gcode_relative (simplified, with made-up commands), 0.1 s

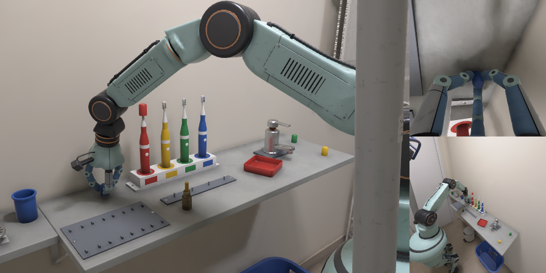R 600 286 22, 26 1 -97, 93 -26 25, 17, tips 0 -17 146, 14 8 146, -14 8 146. Base. Camera -253 635 466, 73 -60 -31, -63 -78 1

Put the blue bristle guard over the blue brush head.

G91 G1 X0.0 Y0.0 Z0.0 A0.0 B0.0 C0.0 S1.9
